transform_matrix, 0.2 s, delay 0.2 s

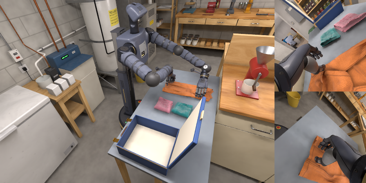R 356 3 42, 0 -11 -99, 0 99 -11, 35, tips 15 22 124, 21 72 125, 4 72 125, -13 73 122, -28 74 110. L 626 -79 52, 0 -24 -97, 0 97 -24, 30, tips 15 -25 124, 21 -69 125, 4 -69 125, -13 -69 122, -28 -71 109. Base. Camera 637 -1046 854, -39 66 -64, 89 45 -9
right matrix: -1.000 0.000 0.003 0.356 0.000 0.994 -0.112 0.003 -0.003 -0.112 -0.994 0.042; gripper: 0.035; thumb: 0.015 0.022 0.124; index: 0.021 0.072 0.125; middle: 0.004 0.072 0.125; ring: -0.013 0.073 0.122; little: -0.028 0.074 0.110
left matrix: -1.000 0.001 -0.003 0.626 0.002 0.971 -0.239 -0.079 0.003 -0.239 -0.971 0.052; gripper: 0.030; thumb: 0.015 -0.025 0.124; index: 0.021 -0.069 0.125; middle: 0.004 -0.069 0.125; ring: -0.013 -0.069 0.122; little: -0.028 -0.071 0.109
base: 0.000 0.000 0.000

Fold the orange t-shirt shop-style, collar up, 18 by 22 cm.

right matrix: -1.000 0.000 -0.003 0.356 0.000 0.997 -0.074 -0.003 0.003 -0.074 -0.997 0.070; thumb: 0.015 0.022 0.125; middle: 0.004 0.071 0.125; little: -0.028 0.074 0.109
left matrix: -1.000 0.002 -0.001 0.626 0.002 0.991 -0.137 -0.084 0.001 -0.137 -0.991 0.088; gripper: 0.035; thumb: 0.015 -0.023 0.124; index: 0.021 -0.072 0.125; middle: 0.004 -0.072 0.125; ring: -0.013 -0.072 0.122; little: -0.028 -0.075 0.109
